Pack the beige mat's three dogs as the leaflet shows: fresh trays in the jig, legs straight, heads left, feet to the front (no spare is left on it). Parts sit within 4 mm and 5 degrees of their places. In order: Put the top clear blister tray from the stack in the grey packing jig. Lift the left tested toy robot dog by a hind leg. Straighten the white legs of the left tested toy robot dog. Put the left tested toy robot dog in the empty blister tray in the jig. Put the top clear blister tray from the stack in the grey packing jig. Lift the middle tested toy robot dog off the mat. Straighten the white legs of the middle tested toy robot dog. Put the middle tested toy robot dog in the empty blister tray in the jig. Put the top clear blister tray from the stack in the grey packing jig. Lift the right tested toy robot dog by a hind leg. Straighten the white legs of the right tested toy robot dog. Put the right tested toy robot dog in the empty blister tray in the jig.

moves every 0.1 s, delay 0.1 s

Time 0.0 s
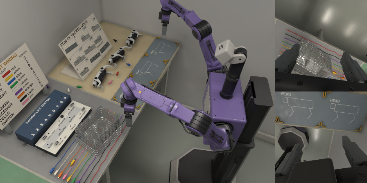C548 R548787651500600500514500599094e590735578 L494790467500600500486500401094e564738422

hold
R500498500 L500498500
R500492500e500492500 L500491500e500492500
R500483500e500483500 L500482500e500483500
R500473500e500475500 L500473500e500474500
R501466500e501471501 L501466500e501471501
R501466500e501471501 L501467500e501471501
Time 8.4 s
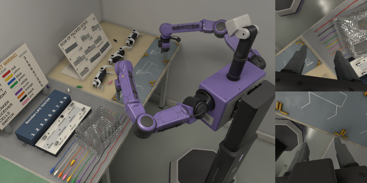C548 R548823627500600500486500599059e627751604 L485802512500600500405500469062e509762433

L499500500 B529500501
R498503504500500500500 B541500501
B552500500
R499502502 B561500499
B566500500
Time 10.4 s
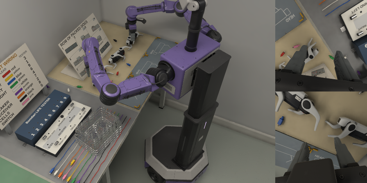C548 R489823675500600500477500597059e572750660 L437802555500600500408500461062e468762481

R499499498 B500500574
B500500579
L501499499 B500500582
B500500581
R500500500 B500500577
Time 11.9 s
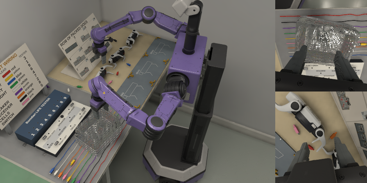C548 R441823612500600500432500573059e518750639 L455802482500600500439500420062e520762432

hold
R501509499500500500489 L501518496
R501520499 L502535492
R502531499 L503552490
R501536497500499500500 L502556489
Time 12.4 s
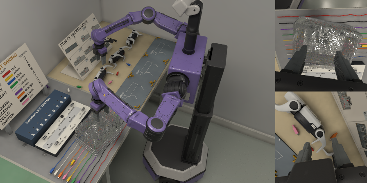C548 R441826612500600500432500573048e518751639 L455808481500600500439500421062e521764431

R501541498 L501554493
R501542499 L501548496500500501500
R501532501 L501532499
L501517500500500501460
R500505500 L500506500500500501460
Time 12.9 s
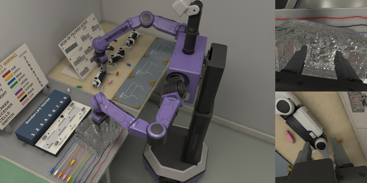C548 R441842611500600500431500573048e516758638 L455828479500600500439500420060e523772430

R501501500500500500460 L500502500500500500460
R500501500500500500460 L500501500500500500490
R500501500500500500460 L500501500500500500490
R499501500500500500490 L500501500500500500490
R500501500500500500490
R500501500500500500490
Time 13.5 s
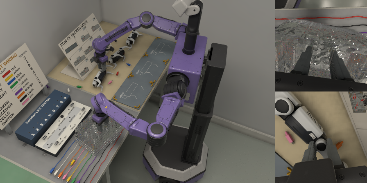C548 R441842611500600500431500572027e516759638 L455828479500600500439500420041e523772430

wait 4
R500488500e502496503 L500483500
R500472500e504489505 L500464501
R499451500 L501446503
R501437499498500500500 L506441509500499500500
R503430498495500501500 L515455528500498500500
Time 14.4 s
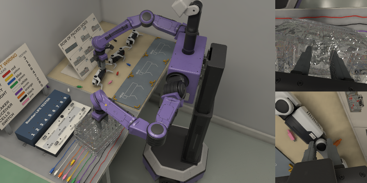C548 R441836611500600500431500572027e517756639 L455820479500600500439500420041e523771430

R506427495490499503500 L524474548500497500500
R510427492483498505500e524472530 L532492565500496499500
R514427490476497507500 L536501573500496499500
R517428488471497508500 L538503575500495499500
R519429487468496508500 L539504576501495500500e473455529
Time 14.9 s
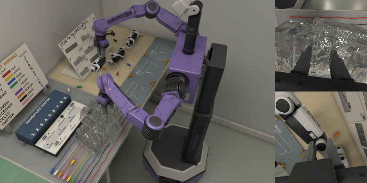C548 R444807609495599485430507571027e525743647 L464809497500600499443499418041e518760433

R520433485466496508500 L540505575501495500500e470455537
R520437485466496508500 L540509574502496500500e468459544
R520443485465496508500 L540514573501496500500e466460553
R520449487466496508500 L540520573502496500500e466464560
R518457489469496507500 L540524572502496500500e466470568
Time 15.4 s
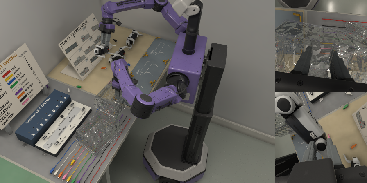C548 R451781603486581444424528559027e538743663 L480812526500600499448499414041e506741449

R515465492474497505500 L540525571502496499500e468476574
R510477494483498503500 L541524571502495499500e473481580
L541524570502495499500e478487583
L539527566502496500500e484494583
L535532558501497500500e487503577
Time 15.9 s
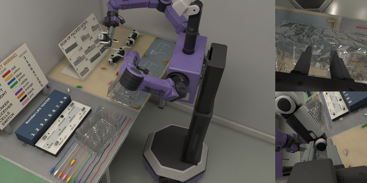C548 R457768600484558420420539545027e544748672 L496821555500600499454499411041e494730480

L524540540501498500500e489511560
L514543522e489517542
L505534509
L502519502
hold
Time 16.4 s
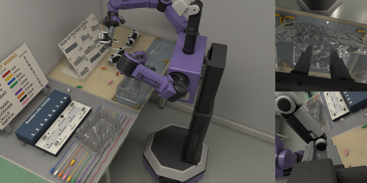C548 R457768600484558420420539545027e544749672 L505836571500600499457499410041e489733504

hold
R501499501499500501500
hold
hold
hold
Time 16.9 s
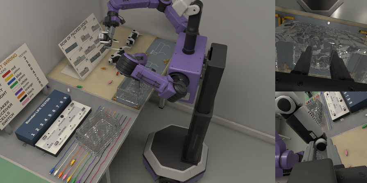C548 R457768600483558420419539545027e544749672 L505838571500600500457500410041e489734505

L499504500501500501500
L498508500
L499511500
L499511500
L500510500
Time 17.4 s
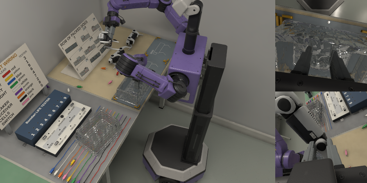C548 R457768600483557420419539545027e544749672 L505840571499600500457500410041e488735505

L500510500
hold
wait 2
L500500500
hold
hold
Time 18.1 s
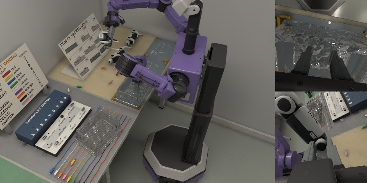C548 R457768600483557420419539544027e544749672 L505843571500600500457500410041e488736507

hold
L500500500500500500519
hold
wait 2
L500498500
L500483500
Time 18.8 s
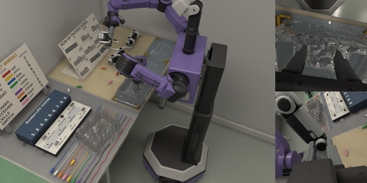C548 R457768600483557420419539544027e544749672 L505843571500600500457500410060e488736507

L500463500501500500500e508483481
L494444500508494497500e509482454
L487433501518485492510e508490427
L477433502530473485500e508508403
L469437503540465479500e511529392
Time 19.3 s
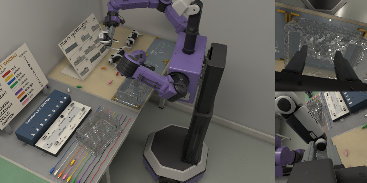C548 R457768600483557420419539544027e544749672 L503829571502600507462508408070e490731495

L464442503545461473500e515549392
L461444503546462467500e518563405
L460445502545465461500
L459446501544469457500
L458448499543474453500
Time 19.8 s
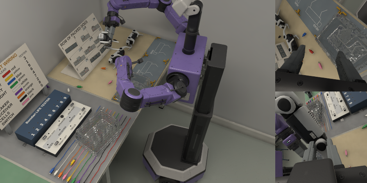C548 R457768600483557420419539545027e544749672 L490804573518574565521562424070e496748456

L456449497543479450500
L455451494542486447500
L454452492543492445500
L454454490543499445500e490545510
L454455489543505446500e484545520
